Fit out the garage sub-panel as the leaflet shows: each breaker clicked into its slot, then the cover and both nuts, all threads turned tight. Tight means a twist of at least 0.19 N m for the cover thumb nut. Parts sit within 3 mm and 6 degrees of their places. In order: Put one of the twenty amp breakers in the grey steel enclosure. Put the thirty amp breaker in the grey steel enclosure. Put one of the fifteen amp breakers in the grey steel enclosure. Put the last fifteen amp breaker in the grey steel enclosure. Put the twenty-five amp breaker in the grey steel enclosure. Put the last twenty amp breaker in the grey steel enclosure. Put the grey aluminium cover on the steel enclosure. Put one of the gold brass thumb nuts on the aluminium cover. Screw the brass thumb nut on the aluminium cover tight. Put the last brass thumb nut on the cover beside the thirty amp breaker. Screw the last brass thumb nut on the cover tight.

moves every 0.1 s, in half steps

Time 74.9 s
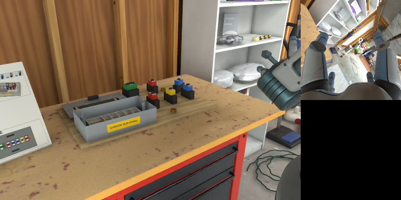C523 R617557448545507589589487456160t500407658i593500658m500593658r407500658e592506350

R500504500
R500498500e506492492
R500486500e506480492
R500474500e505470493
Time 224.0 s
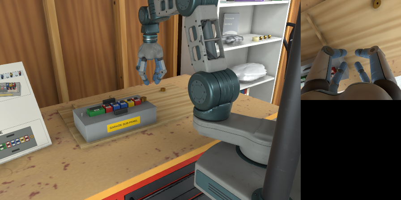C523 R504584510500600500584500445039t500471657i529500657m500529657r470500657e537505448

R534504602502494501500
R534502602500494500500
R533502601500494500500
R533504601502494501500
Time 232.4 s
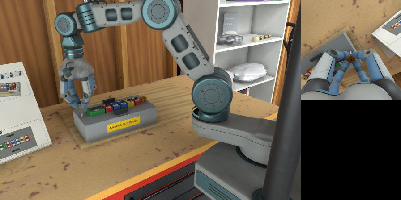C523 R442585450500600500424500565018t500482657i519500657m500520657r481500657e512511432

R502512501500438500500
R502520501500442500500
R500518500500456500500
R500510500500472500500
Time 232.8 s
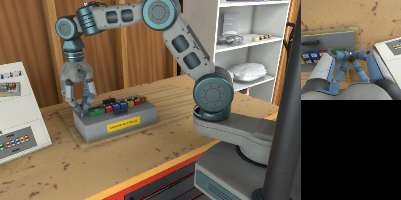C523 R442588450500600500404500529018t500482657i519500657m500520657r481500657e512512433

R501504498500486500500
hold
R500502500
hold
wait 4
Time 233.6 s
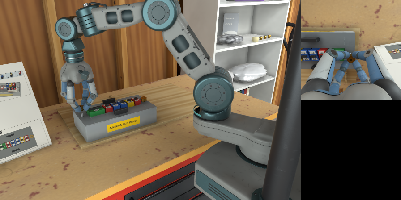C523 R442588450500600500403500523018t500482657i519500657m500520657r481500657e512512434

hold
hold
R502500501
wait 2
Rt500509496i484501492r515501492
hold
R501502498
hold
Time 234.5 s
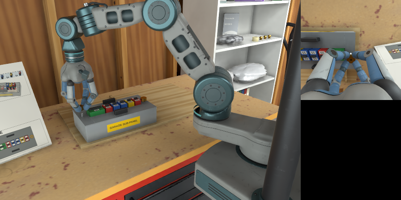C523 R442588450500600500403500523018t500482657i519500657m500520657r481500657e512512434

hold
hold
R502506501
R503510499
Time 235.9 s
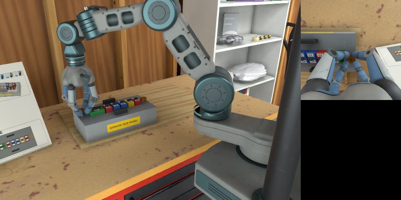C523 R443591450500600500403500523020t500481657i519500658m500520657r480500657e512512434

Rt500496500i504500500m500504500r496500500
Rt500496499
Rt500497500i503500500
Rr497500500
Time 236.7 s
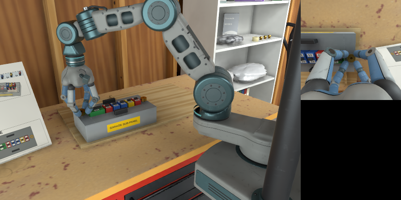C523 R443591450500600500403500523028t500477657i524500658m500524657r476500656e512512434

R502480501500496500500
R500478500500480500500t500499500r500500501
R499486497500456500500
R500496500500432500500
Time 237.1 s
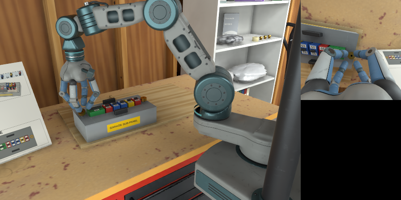C523 R443587450500600500400500500029t500476658i524500658m500524657r475500657e512512434

R500500500500416500500
R500502500500410500500
R501504498500408500500
R500502500500408500500
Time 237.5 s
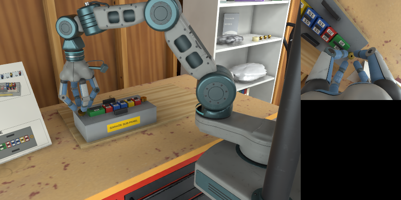C523 R443587450500600500421500439029t500476657i524500658m500524657r475500658e513512436

R500502500500408500500
R500502500500408500500
R500502500500408500500
R502502501500408500500
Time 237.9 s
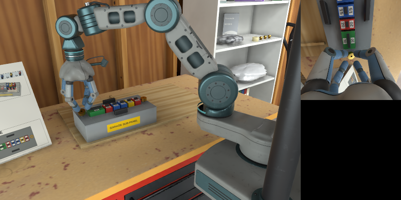C523 R443587450500600500478500403029t500476657i524500658m500524657r475500658e513514437

R501504498500408500500
R500502500500408500500
R500502500500408500500
R502502501500408500500
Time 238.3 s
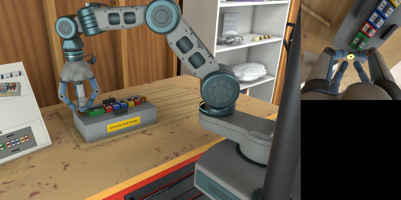C523 R443587450501600500536500407029t500476657i524500658m500524657r475500658e513515438

R500502500500408500500
R500502500500420500500
R501504498500442500500
R502502501499466502500
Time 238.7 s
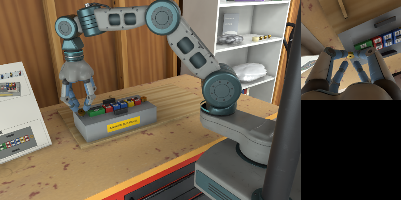C523 R443587449501600500583499444029t500476657i524500658m500524657r475500658e513516439

hold
hold
hold
Rt500511500i492500500m500492500r508500500
Rt500513500
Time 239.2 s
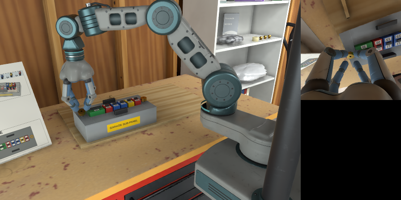C523 R443587450500600500584500446026t500478658i523500658m500523658r477500658e514516439

Ri492500501m500492501r508500501
Ri492500500m500492500r508500500
hold
Ri496500499
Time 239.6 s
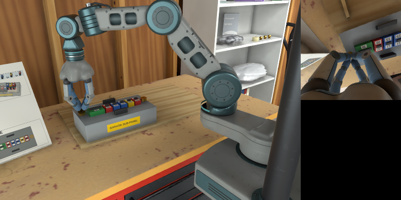C523 R443587450500600500584500446007t500488658i514500658m500514658r486500658e514516439

hold
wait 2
R498510499
R498518499
R498522499
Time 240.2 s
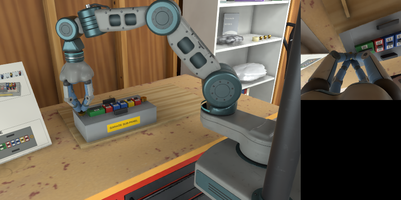C523 R442588450500600500584500446005t500488658i513500658m500512658r487500658e513516439

R499520497500504500500
R500518496500522500500i497500498
R500510496500548500500
R500510496500580500500t500502499i495500498m500499499
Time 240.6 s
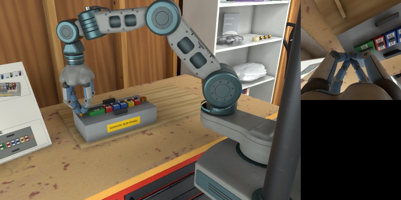C523 R442590450499600500574500432006t500487658i513500658m500512658r487500658e513516439

R500510496501606498500t500503499i494500498m500498499
R500510496499616497500t500504498i492500497m500498498
R500510496498618499500t500505498i491500497r502500499
R500510496498618499500t500506497i490500496m500499499r503500498
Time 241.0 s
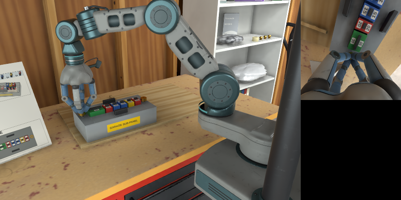C523 R442590450500600501502501400005t500487658i512500658m500512657r487500658e512515438

R501510494500618500500t500507496i490500496r504500497
R499510495500618500500
R499510495498618499500t500501500i501500500m500500501r501500500
R499508495498618499500t500502500r502500500e499498497
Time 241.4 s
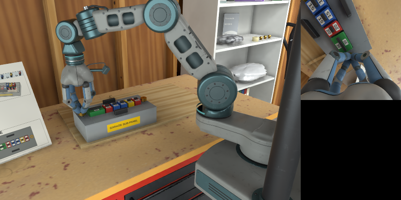C523 R442590450500600500425500434006t500487658i511500658m500513657r487500658e512513436

R500508496500618500500t500503499i503500499m500499500r504500500
R500510496500618500500t500504498r505500499
R501510498499620502500t500505498i500500499r507500498
R502510497497620501500t500506497i499500500r508500497
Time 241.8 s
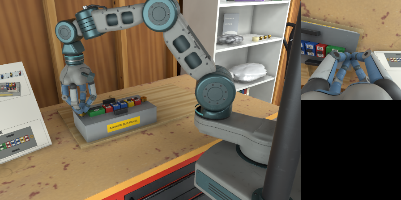C523 R442590450499600501401499515006t500488658i513500657m500512658r487500659e512512434

R502510497498618499500
R500510496498618499500
R500510496498618499500
R500510496498618499500
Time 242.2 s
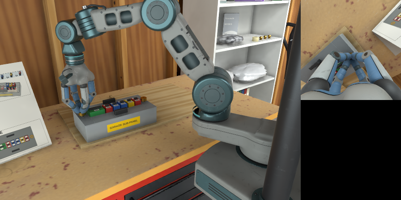C523 R442590450500600501448500585005t500489657i513500657m500513658r488500658e511512432

R499510495500618500500t500499500i499500500r500500499
R499510495499618502500m500498499r500500498
R500510496499620502500m500497499
R502510497500620500500m500495498r501500498
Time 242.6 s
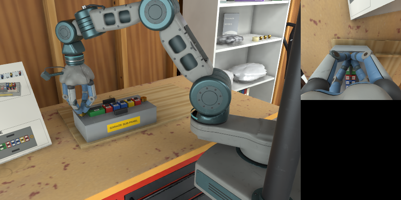C523 R442590450500600500532500595006t500488658i513500658m500513658r487500657e510511429

R500510496500618500500t500501500i498500500m500494498r501500500
R500510496498618499500i497500500m500493498
R500510496498614499500i496500500m500492498
R500510496500594500500i495500499m500491497
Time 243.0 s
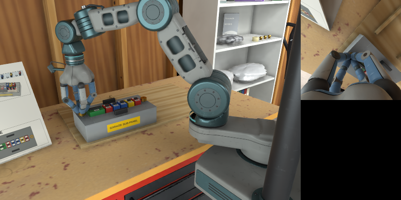C523 R442590450500600500588500547005t500488658i512500658m500512658r487500657e509511427

R500510496500568500500i495500498m500491496
R500510496498538499500i495500497m500491495
hold
hold
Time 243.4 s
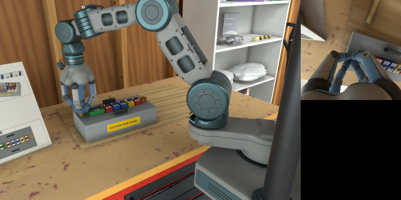C523 R442590450500600500600500506004t500488658i512500658m500511658r487500658e508511426

Ri499500499m500500499
hold
R499502495t500502499
R500496496500496500500i497500498m500500499
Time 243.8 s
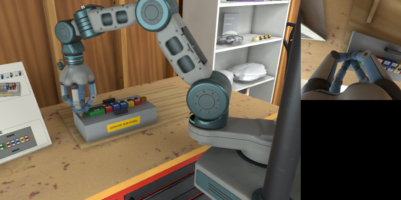C523 R442590450500600500600500507005t500488658i514500658m500512658r487500658e508511425

R499496497500476500500i495500498
R501498498500450500500t500501500i492500497m500499500
R502502501500422500500t500499500i495500498
R502502501500398500500t500499500i498500499
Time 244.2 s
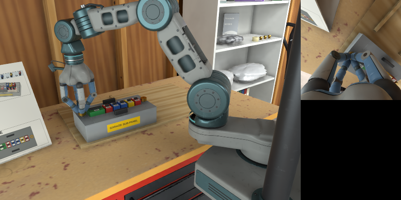C523 R442589449500600501592499540005t500488658i512500658m500512658r487500658e509511426

R500502500497388501500t500500499i499500500m500499500
R500502500498386499500t500501500i499500500
R499502502500386500500i499500500
R500502500500384500500
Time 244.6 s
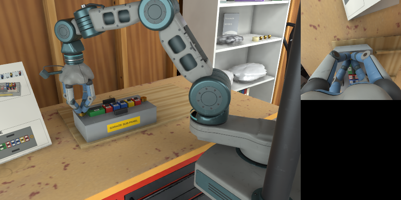C523 R442589449500600501522499598005t500488658i513500658m500513658r487500658e510511429

R502502501500384500500i499500499
R502504501498386499500
R500504500498386499500
R500502500500384500500
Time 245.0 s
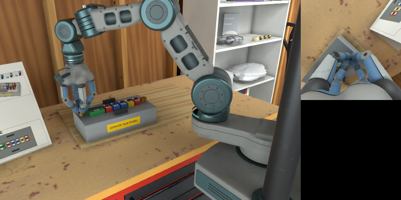C523 R442589449500600500441500581005t500488658i513500658m500513658r487500658e511512431

R500502500500384500500
R502502501500386500500
R500502500498386499500
R500502500498386499500
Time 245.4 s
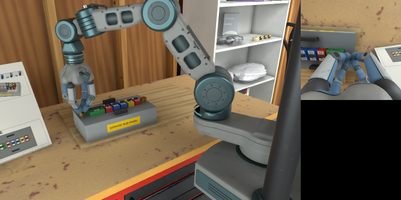C523 R442589449500600500400500509005t500488658i513500658m500513658r487500658e511512434

R500502500500386500500
R502504501500386500500
R502504501500384500500
R500502500500384500500
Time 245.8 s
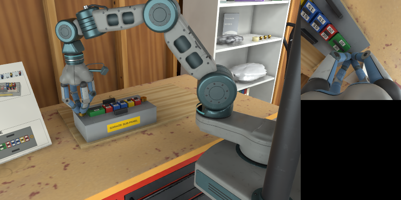C523 R442589450500600500428500431005t500488658i513500658m500513658r487500658e512513436

R500500500500386500500
R501502498500386500500
R500504500500386500500
R500502500500386500500
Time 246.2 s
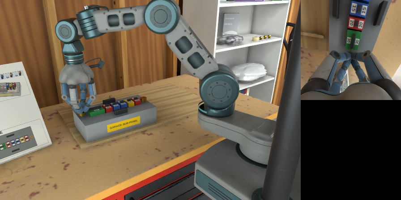C523 R442589449500600500504500400005t500488658i513500658m500513658r487500658e512515438

R500502500500384500500
R500502500500388500500
R500502500500408500500
R502504501500434500500
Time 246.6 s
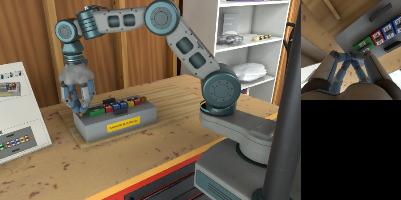C523 R442589449500600500570500429005t500488658i513500658m500513658r487500658e513516439

R503510499499464502500
R500516500499492502500
R500514500500524500500
R500514500501552498500i498500500
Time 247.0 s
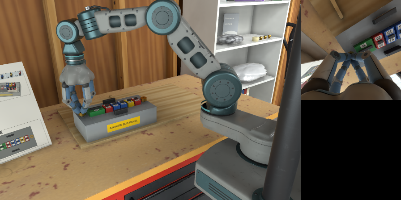C523 R442590449500600501569501428005t500489657i512500657m500513658r487500658e513516439

R500514500498582499500i497500500
R500514500498606499500
R501514498498618499500i497500500e498500499
R501514498498620499500
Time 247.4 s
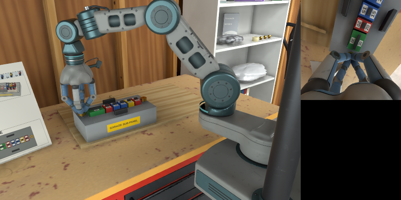C523 R442590450499600500500500400005t500489658i511500658m500513658r487500658e513515438

R501514498498620499500i499500500
R501514498499620497500
R501516498501620498500i502500500
R502514497500620500500
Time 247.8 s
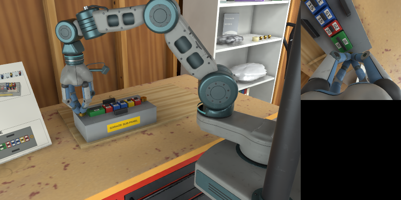C523 R442590450500600501424500435005t500489657i511500657m500513658r487500658e512514437

R502514497498620499500
R502514497498620499500
R502514497498620499500t500498501i499500500
R502514497500620500500t500496502
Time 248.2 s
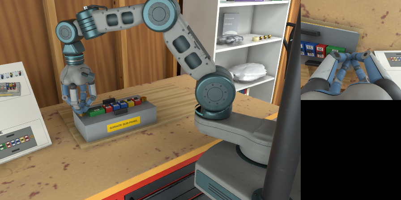C523 R442590450500600500401500516003t500490656i512500658m500513658r487500658e511513435

R502514497500620500500t500495503
R500514496498620499500t500493504
R500514496498620499500t500491505
R500514496500620500500t500490505
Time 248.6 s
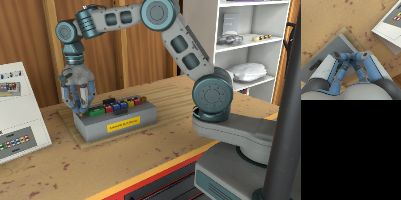C523 R442590450500600500449500586004t500490657i513500658m500513658r487500658e511512432

R501514494500620500500t500489505
R500514496500620500500t500488505
R500516496498620499500t500487505m500498499
R500516496500620500500t500487504
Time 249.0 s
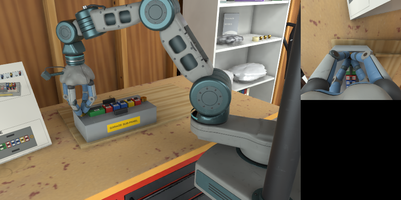C523 R442590450499600500533500594015t500479662i513500658m500513658r487500658e510511430

R500512496501620498500t500498499m500496498
R500512496498620499500t500508497i498500499m500494498r502500500
R500512496498620499500t500510497i497500498m500492497r503500500
R501512494500616500500t500508497i496500497m500491496r504500499
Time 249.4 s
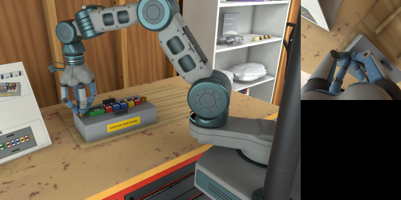C523 R442590450500600500593500536008t500485659i513500658m500513658r488500658e509511427

R500512496500596500500t500505498i494500497m500490496r504500499
R500512496498570499500t500506497i492500497m500489495r504500498
R500512496498538499500
Rt500502499i497500499m500499499r500500499
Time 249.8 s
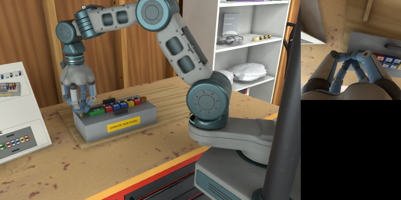C523 R442590450500600500600500494006t500487658i513500658m500512658r489500658e508511425

R500512496500504500500i496500499
Rt500504499i494500498m500499498
Rt500505498i492500497m500498498
R500504496i491500497m500498499
R500498496498496499500t500506497i490500496
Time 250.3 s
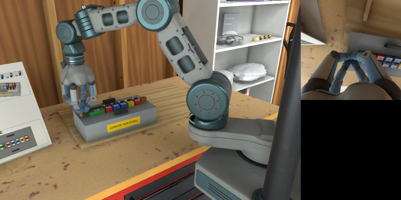C523 R442590450499600501600501494006t500488658i513500659m500513657r488500657e509511425

R500498496498476499500
R500498496498450499500
R500500496500420500500t500499500i498500497m500499500
R498502496500396500500t500499500
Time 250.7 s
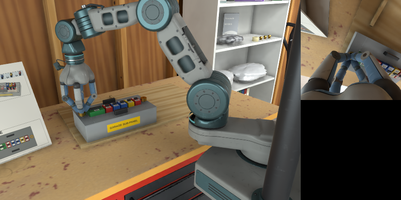C523 R442590449500600500596500528005t500489657i511500658m500513658r488500657e509511426

R500502500500386500500
R502502501500382500500i499500500
R500502500500382500500
R500502500498382499500
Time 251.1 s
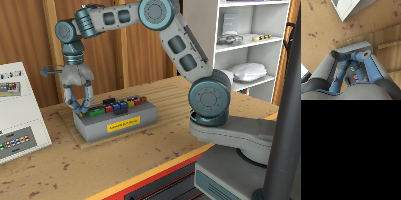C523 R442589449500600501541499591006t500488658i513500658m500513658r488500657e510511428

R500504500498382499500
R502504501500384500500
R502502501500384500500
R500502500500382500500
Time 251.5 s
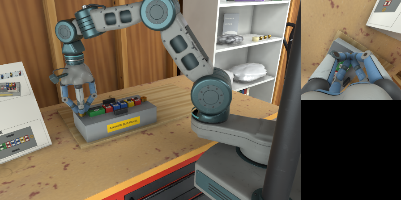C523 R442590449500600501457499590006t500488658i513500658m500513658r488500657e511511431

R500502500498382499500
R500502500498382499500
R500502500500384500500
R500504500500384500500
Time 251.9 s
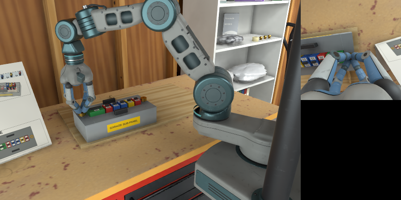C523 R442590449500600500403500526006t500488658i513500658m500513658r488500657e511512434

R500502500500382500500
R502502501500382500500
R502502501500384500500
R500502500500384500500
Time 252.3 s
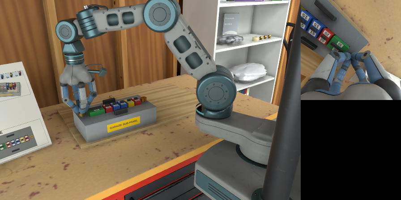C523 R442590450500600500418500443006t500488658i513500658m500513658r488500657e512513436

R500502500500382500500
R501502498500382500500
R503504499500382500500
R500504500500382500500
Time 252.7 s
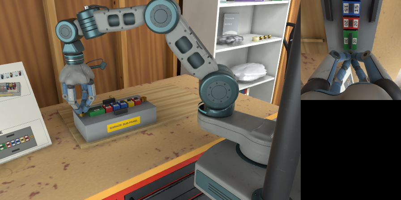C523 R442590449500600500491500400006t500488658i513500658m500513658r488500657e513515438

R500502500500384500500
R500502500500388500500
R500502500500406500500
R502504501500432500500
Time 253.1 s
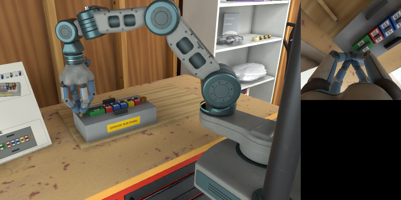C523 R442590449500600500565500424006t500488658i513500658m500513658r488500657e513516439

R500510500500464500500
R500514500500492500500
R500516500500522500500t500501500
R500516500500550500500i499500500
